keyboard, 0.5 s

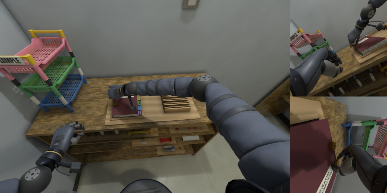R -185 556 510, -16 72 68, -97 0 -23, 13, tips 15 27 124, 15 67 125, 7 44 74, -10 40 66, -22 39 60. L -292 513 241, 7 82 57, 7 56 -82, 8, tips 15 -35 124, 21 -58 126, 4 -58 125, -12 -59 122, -28 -61 109. Base. Head -8 48. Camera 615, 0 75 66, 100 0 0

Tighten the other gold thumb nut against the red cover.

R> x13 thumb 1 19 -6 index 3 -18 -6 middle 0 0 -3 ring 0 0 -2 little 1 1 -2
